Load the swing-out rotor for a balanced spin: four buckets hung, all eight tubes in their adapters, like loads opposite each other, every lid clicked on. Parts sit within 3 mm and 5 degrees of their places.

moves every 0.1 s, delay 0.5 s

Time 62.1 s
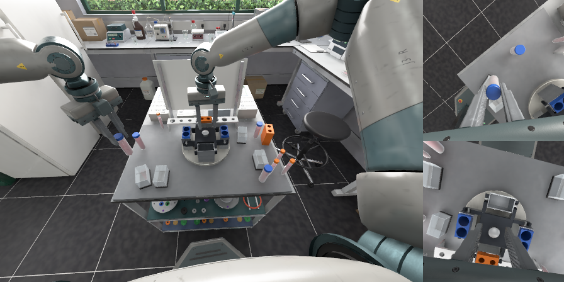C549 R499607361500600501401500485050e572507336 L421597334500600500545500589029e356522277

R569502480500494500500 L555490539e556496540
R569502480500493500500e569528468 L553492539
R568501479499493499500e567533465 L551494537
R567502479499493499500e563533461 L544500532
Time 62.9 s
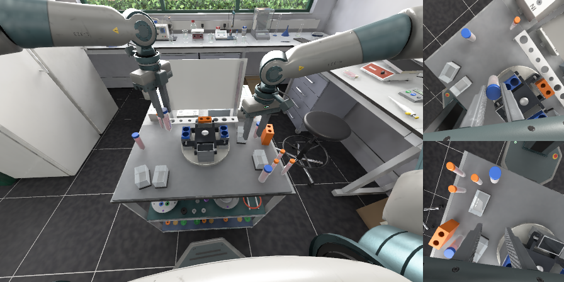C549 R546609348499600501405500469050e619512320 L457589362500600499545501589029e389513307

R526511491 L502513502
R515512494 L500509500500500500500
R508512497
R503508498
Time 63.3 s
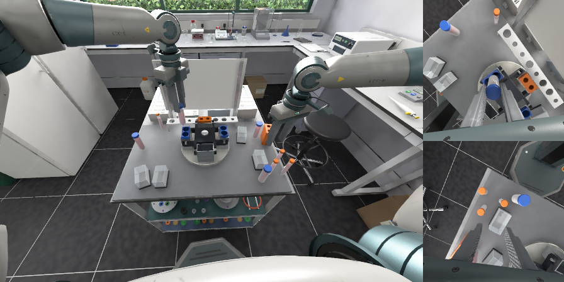C549 R567610342499600501407500462050e640524306 L469591371500600499545501589029e403515315

hold
hold
hold
hold
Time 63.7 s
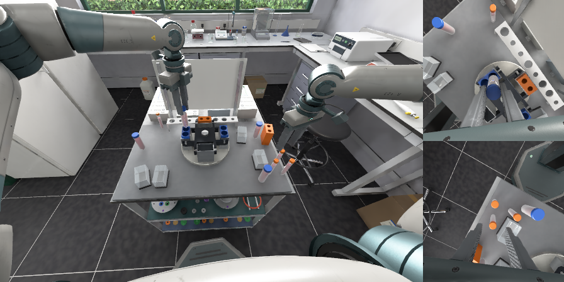C549 R576613340500600500408500461050e648532298 L470595372500600500545500589029e406518317

R499499499
R498499499 L498499499
R497500499 L496499498
hold
R497499499
hold
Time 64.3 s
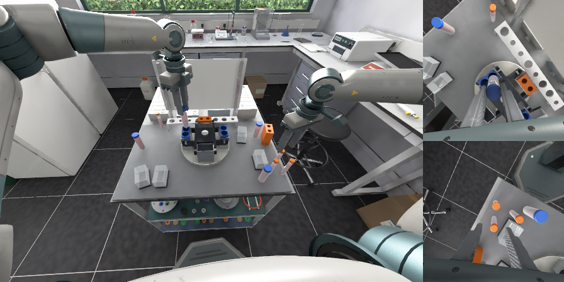C549 R577616339500600500408500461050e649533297 L471596372500600500545500589029e406518317

hold
hold
R500504499500499500486 L500499494
R500510499 L500499489
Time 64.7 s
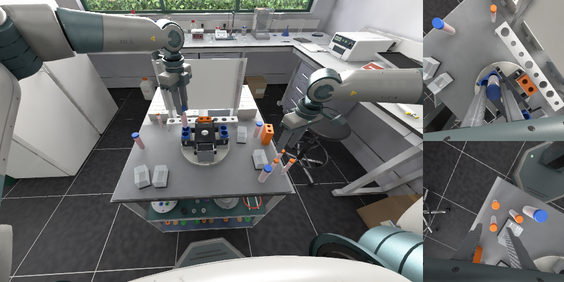C549 R576616339500600500408500461050e649533298 L470596372500600500545500589029e405518317

R500518498 L500500485
R500522498 L501500483
R500521499 L501501482
R499516499e499512505 L500502482
R499509499e499510504 L500506486
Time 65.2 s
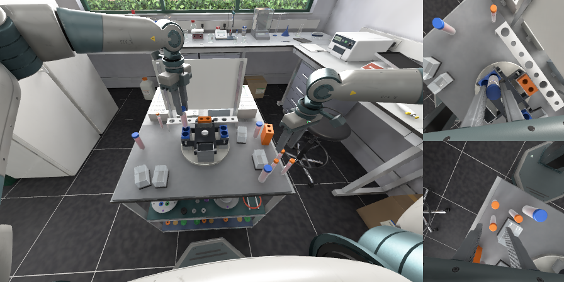C549 R576616339500600500408500461050e648533298 L470596372500600500545500589029e405518317

L500511491
L500518496
L499525498
L499533498
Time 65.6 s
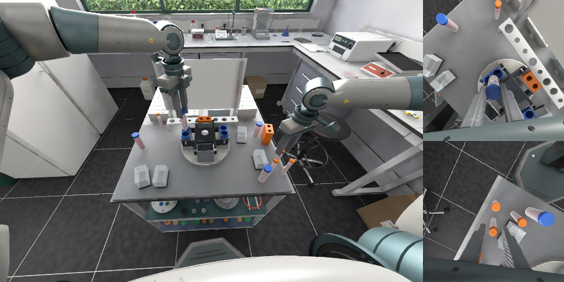C549 R576623339500600500408500460036e648536299 L471596367500600500545500589029e403517316

L499538499e501520507
L499539498e502520507
L499533499
L499525498
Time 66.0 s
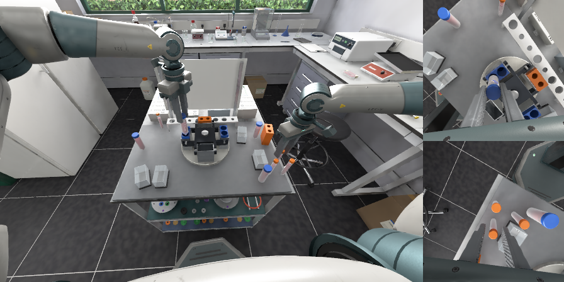C549 R576626339500600500408500460036e649539300 L471600364500600500545500589029e402518316

L500516499
L499509498
hold
hold
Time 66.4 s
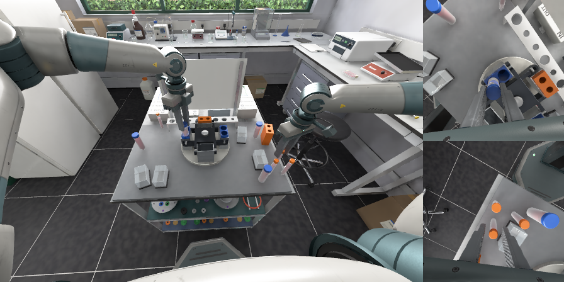C549 R576626339500600500408500460036e649539300 L471612364500600500545501589029e402524318

L499499499
hold
hold
R499499499500500500464 L499499499500500500515
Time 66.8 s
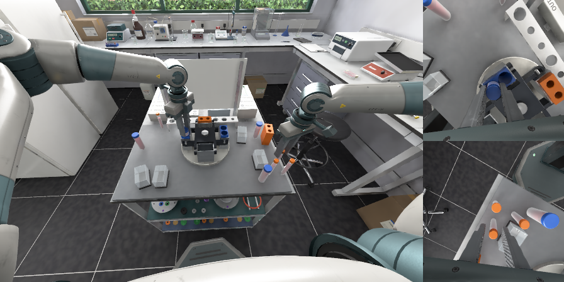C549 R576626339500600500408500460036e649539300 L471619364500600500545501589029e402528319

hold
hold
hold
R499495499 L500496499
R499488499 L499489499
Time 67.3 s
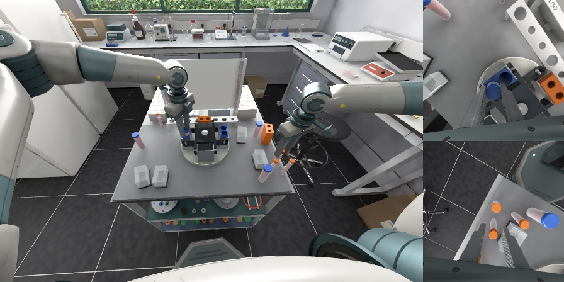C549 R576626339500600500408500460036e649539300 L471619364500600500545501589029e402529319

R499476499 L498478500500501500500
R499462499 L496465501500503500500
R494451502500499500500 L490460506500508500500
R485444508500496500500e487474510 L482463514500515500500
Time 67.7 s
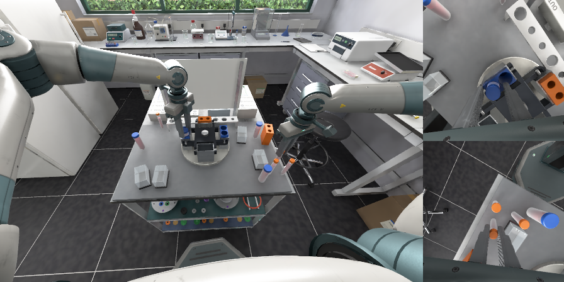C549 R576626339500600500408500460017e649539300 L471619364500600500545501589044e402529319

R472447517499492499500e476468524 L474473521500520500500
R459455526499489499500e463464536 L467484527500523500500
R450467532499487500500 L464493530500524500500
R445476535500486500500 L464499530500524500500
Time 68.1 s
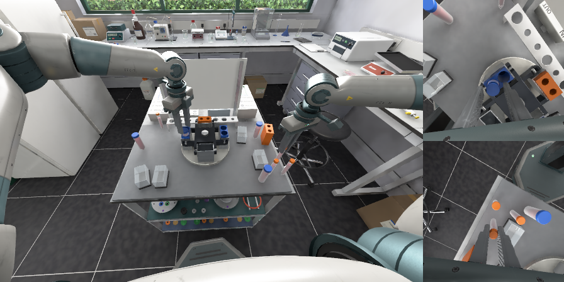C549 R576617339500600500408500460017e649537298 L470612364500600500547501588044e402526318

R443481536501485500500 L465502530500524500500
R443484536501485500500 L465504529501524500500
R442486537501485501500e442487540 L465506529501524500500
R442487537501486501500 L464507529501524500500
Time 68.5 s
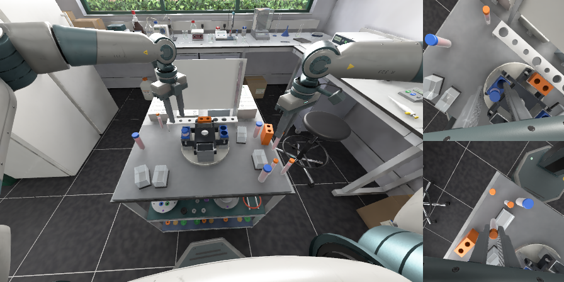C549 R566601346500600499412500452017e642527304 L462603372500600500566501575044e398524316

R441487538501486501500 L465507530501524500500
R442486538501486500500 L465509530501525500500
R442487537501486500500 L466510529501524500500
R442487537501485500500 L468512527500523501500
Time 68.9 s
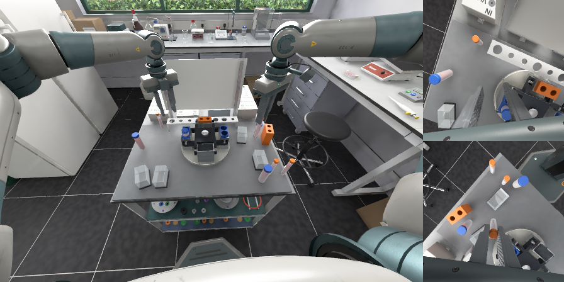C549 R550595357501600499421500439017e625519319 L452604381500600499582501557044e396528316

R443489537501485501500 L472513523501518501500
R444492537501486501500 L478514517501513501500
R449498534501488501500e436509517 L486514511501507501500
R455505529501490500500 L493514505
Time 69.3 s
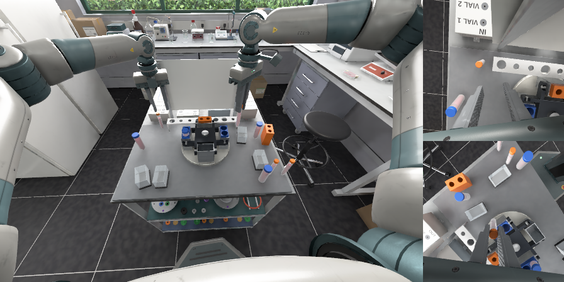C549 R528590371501600499433500425017e605516330 L438607393501600500596499528044e396534317

R466512522502493500500 L497510501500502500500
R478518514502495500500 L499505500
R489518508
R496517503
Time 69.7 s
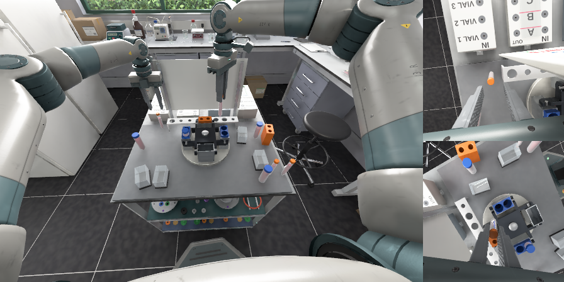C549 R509587384500600499447499415017e584517338 L429612400500600499600500507044e400539320

R500512501
L501499498
hold
hold
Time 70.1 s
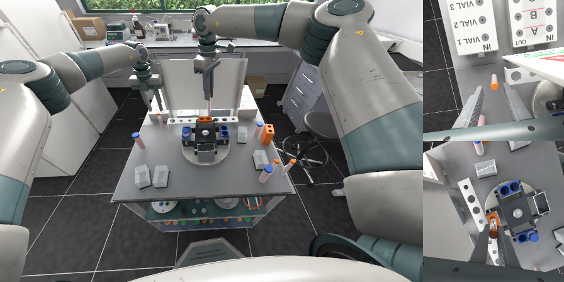C549 R497591391501600499455500411017e568521342 L428616402500600499600500505044e401542320

hold
hold
hold
R502499498 L502499498
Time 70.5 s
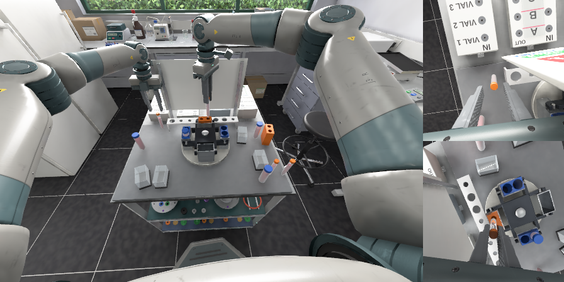C549 R496595392500600500455500411017e566523343 L428616402500600499600500505044e401542320

hold
R502499498
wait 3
R500503499 L501504498501499500492
R499507499 L501511498
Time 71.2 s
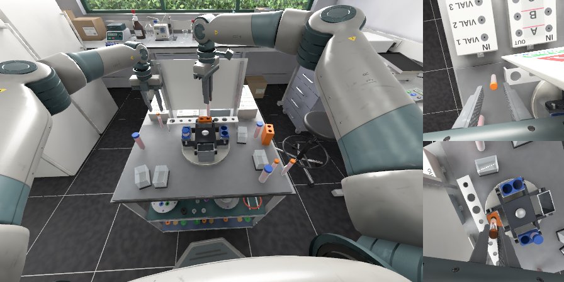C549 R497595392501600500455500411017e567523343 L428616401500600499600500505044e401542320

R499512499 L501519498
R499516499 L500524498e505511503
R500523499 L500522499e506511503
R501530499 L500516499e506509503
R502535498 L501508498e505509503
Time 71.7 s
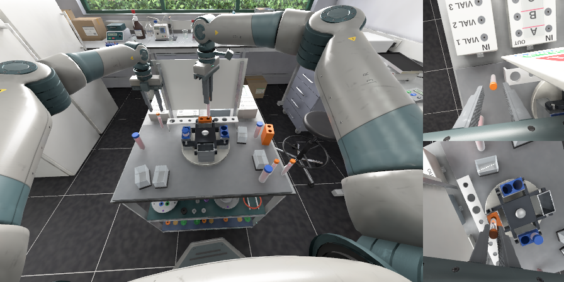C549 R497596392501600500455500411017e567524343 L428616401500600500600500505036e401542320

R501536498 L501503498
R500533498
R500528499
R500520499
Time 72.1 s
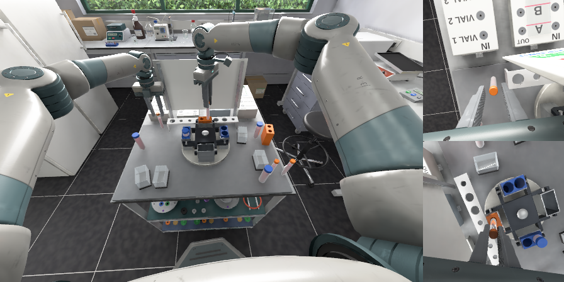C549 R496602392501600500455500411017e567526343 L428624401500600500600500506036e400545321

R501514499
hold
hold
hold
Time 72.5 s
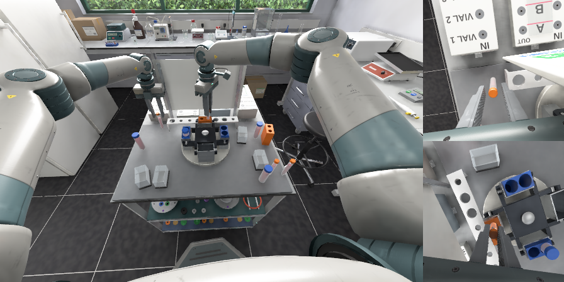C549 R496614392501600500455500411017e567533345 L428626401500600500600500506036e400546321

R500500498500500500515 L500499499500500501464
hold
hold
R501499499
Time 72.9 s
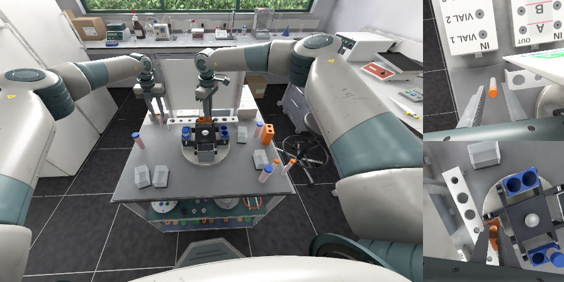C549 R497619392501600500455500411017e567536345 L428626401500600500600500506036e400546321

R501497499 L500498498
R501492499 L500493498
R501484499 L500484498
R502470499 L501470498
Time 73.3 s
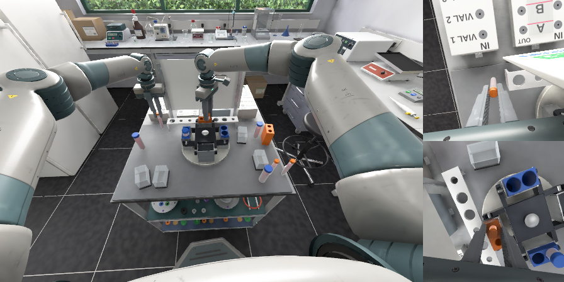C549 R496619392501600500455500411032e567536346 L428626401500600500600500506017e401546321

R506458498500499500500 L501457498
R521455496500496500500e516476493 L501444498
R539460492500493500500 L502437498500499500500
R555475490500491500500 L507435498500496500500
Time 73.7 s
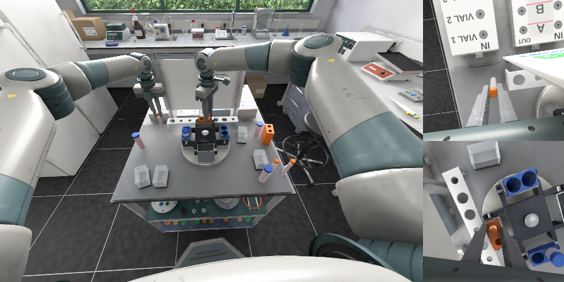C549 R497619392501600500455500411032e567536345 L428625401500600500600500506017e401546321

R565489489499490500500 L515439496500491500500
R568501489499490500500 L526450494500485500500
R569507490499490500500 L535461492500481500500
R568511489499490500500 L542473491500478500500
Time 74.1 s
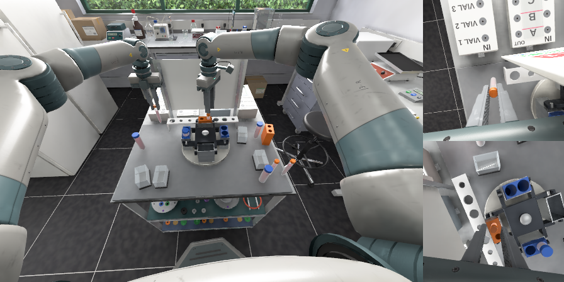C549 R500606391501600500457500410032e570530344 L428610401500600500600500506017e401540320

R567512488499490500500e554510480 L547480490500477500500
R566513488500490500500e551511479 L550486490500476500500
R563513489500490500500e547511478 L551490489500476500500
R556515490500491500500e540513480 L551492489500476500500
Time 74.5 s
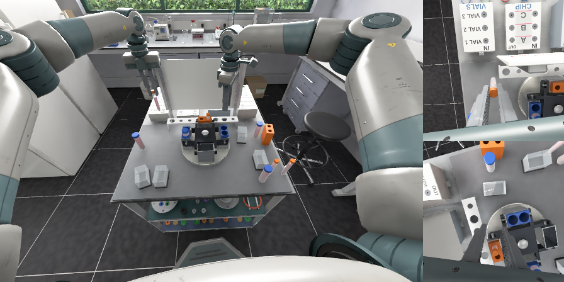C549 R521602389500600500468500405032e588526340 L434591401500600501598500518017e404529319

R546516492499493500500 L551494489500477499500
R534516494499495499500 L550496489500477499500e534494506
R523515495 L549497489500477499500
R513514497 L549501489500476500500
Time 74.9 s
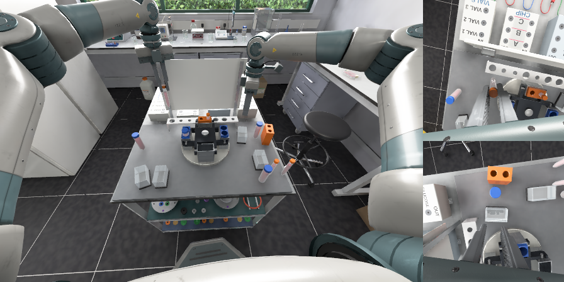C549 R544606386500600500479500402032e608529333 L449585398499600500590501544017e411524320

R506512497 L548506489500476500500
R502508498 L543515491500478500500
L535521492500482499500
L523524494500487499500
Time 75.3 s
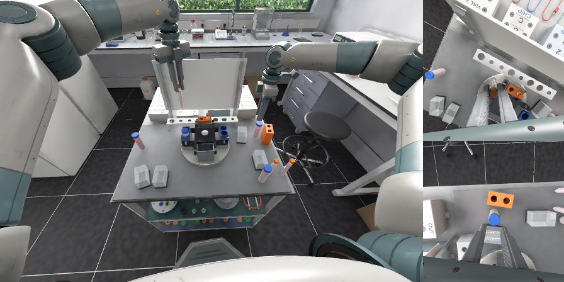C549 R558612384499600500487499401032e621533326 L465583395499600500577501564017e420521322

L513522495500492499500
L505519497
L502515497
L500509498
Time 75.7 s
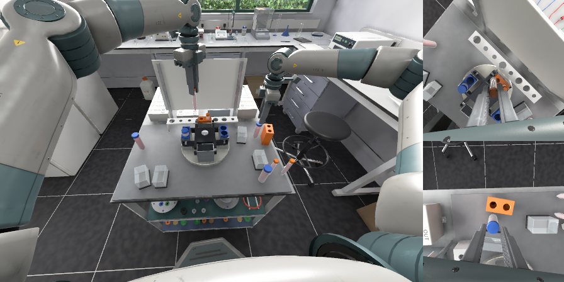C549 R562616383500600499488499401032e623536325 L483586392499600500554501584017e431520324

hold
hold
hold
hold
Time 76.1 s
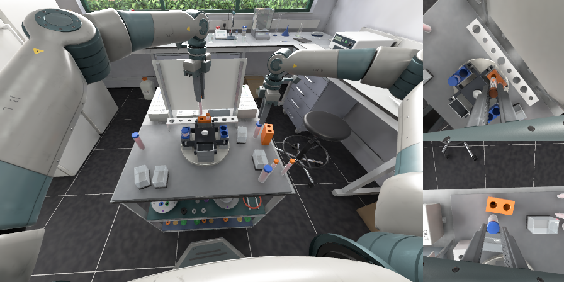C549 R562616383500600499488499401032e623536325 L488594391499600499546501589017e434524325

hold
R498498499 L498499499
L497499499501499500500
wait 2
R498499498 L498499498500500500500
L499499498
hold
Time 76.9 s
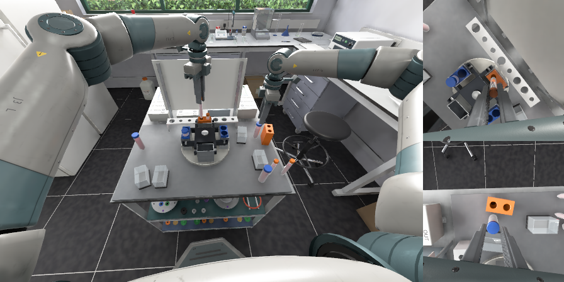C549 R562616383500600499488499401032e623536325 L488595391500600499546501589017e434525325

R499499499501500500517
hold
hold
hold
hold
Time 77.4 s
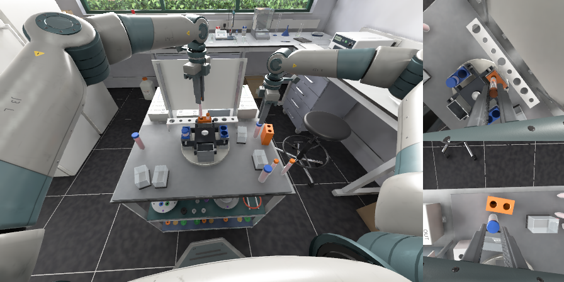C549 R561616383500600499488499401032e623536326 L487595391499600500545500589017e433525325

R499504499 L500503498
R499510499 L500507498
R500518499500499500500 L500512498
R499522499 L500516498
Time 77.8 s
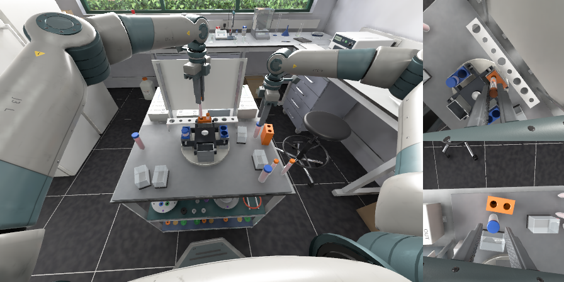C549 R561616383500600500488500401049e623536325 L487595391499600500545501589017e433525325

R499521499 L499523498
R499516498 L499529498
R499508499 L499534498
L499536498
L499533498
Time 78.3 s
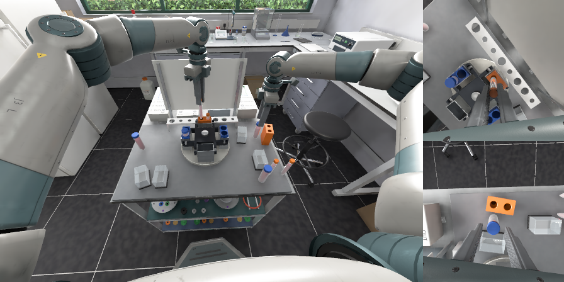C549 R561619383500600500488500401049e623537326 L488598391499600500545501589017e433526326

L499528498e505516504
L499520498
L500513498
L499507498
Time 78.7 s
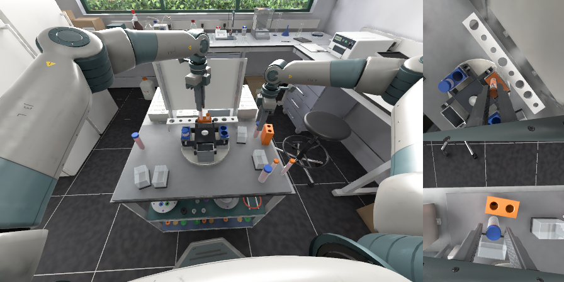C549 R561626383500600500489500401049e623540326 L488607391499600500545501589017e432531327

hold
hold
hold
R499499498500500500460 L499500499500500500515
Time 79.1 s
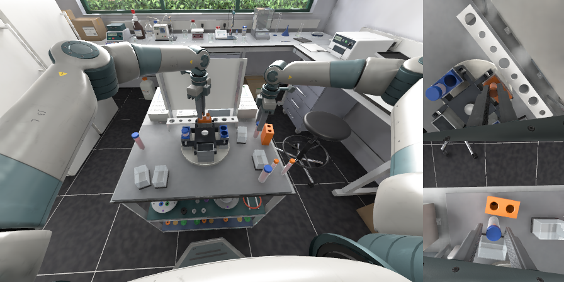C549 R561626383500600500489500401049e623540326 L488617391499600500545501589017e432536328

R499499498500500500460
R499499498500500500462
hold
L499495498
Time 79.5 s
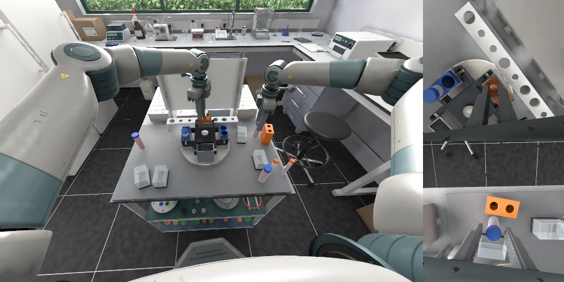C549 R561626383500600500489500401049e623540326 L488619391500600500545500589017e432536328

L499488498
L500477498500501500500
L501465496500502500500
L504459491500507500500
L509460483500513500500
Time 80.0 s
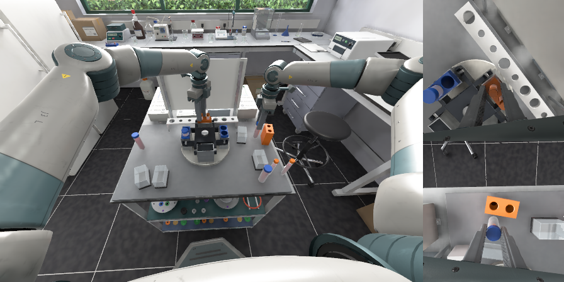C549 R561626383500600500489500401029e623540326 L488619391499600500545500589032e432537328

L514468476500518500500
L517477473500522500500
L518485471500523500500
L518491470499524500500
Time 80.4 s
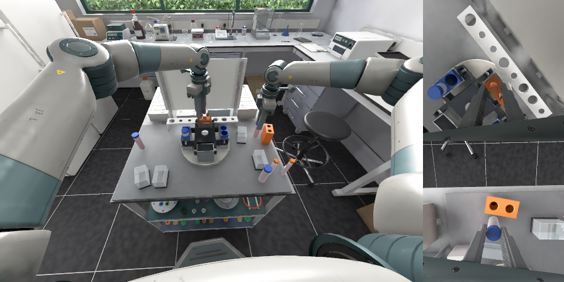C549 R561626383500600500489500401029e623540326 L488614391499600500546501589032e432533327

L519495469499524500500
L519497468499524500500
L519499468500524500500
L519500468500523500500e504498500
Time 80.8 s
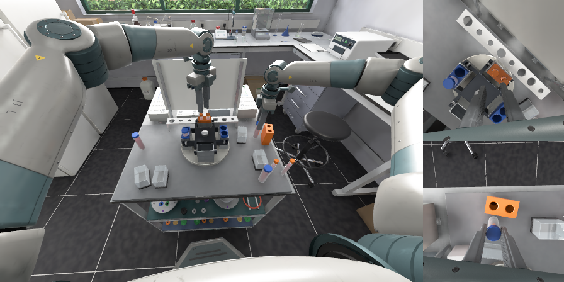C549 R561626383500600500489500401029e623540326 L492602385499600500561500579032e431526326

L519501469500523500500e506498500
L519501469499524500500e508500501
L520501469499524499500e508501501
L520501469499524499500e508503502
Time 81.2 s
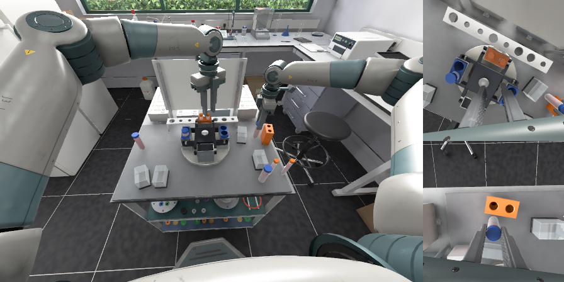C549 R561626383500600500489500401029e623540326 L499600375499600500581501559032e430524325

L519501469499524499500
L519501468500524500500
R499495499 L519502468500523500500
R499488499 L519501468500523500500
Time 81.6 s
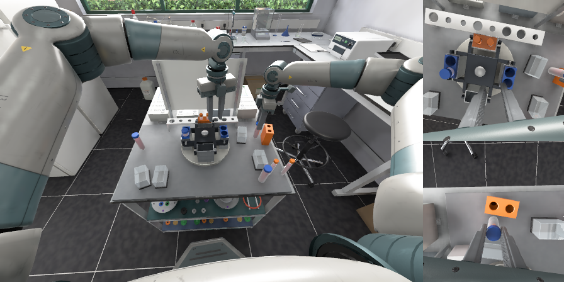C549 R561626383500600500489500401029e623541326 L506600365499600501594501534032e431523325

R499476499 L519501469500524500500
R499462499e499482497 L519501469500524500500
R494450498 L519501469499524500500
R485441496500498500500 L519501468499524500500
